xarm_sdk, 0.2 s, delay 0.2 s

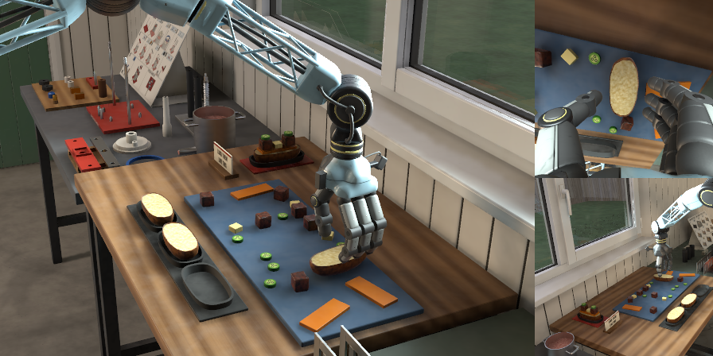R 884 -226 83, -1 0 -100, 8 -100 0, 74, tips 0 -50 176, 30 47 178, 0 47 178, -30 47 178. Base. Camera 126 -1288 800, 44 79 -42, 87 -49 0
arm.set_servo_cartesian([884.1, -226.3, 82.6, -179.8, 0.5, 4.7])
arm.set_gripper_position(411)
arm.move_thumb(0.0, -49.7, 176.1)
arm.move_index(30.3, 47.5, 178.2)
arm.move_middle(0.0, 47.3, 178.1)
arm.move_ring(-30.3, 47.4, 177.9)
base.move(0.0, 0.0, 0.0)

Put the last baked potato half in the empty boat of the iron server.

arm.set_servo_cartesian([883.3, -226.3, 72.0, -179.8, 0.4, 4.8])
arm.set_gripper_position(414)
arm.move_thumb(0.0, -50.1, 176.1)
arm.move_index(30.3, 47.8, 178.3)
arm.move_middle(0.0, 48.2, 178.1)
arm.move_ring(-30.3, 47.7, 177.9)
base.move(-0.1, 0.0, 0.0)
